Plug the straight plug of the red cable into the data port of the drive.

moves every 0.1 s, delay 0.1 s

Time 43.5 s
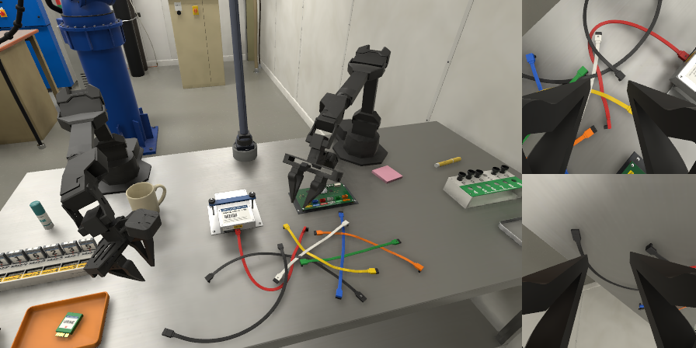C536 R439632341542590491522500597036 L524626385467584457422501562032

done
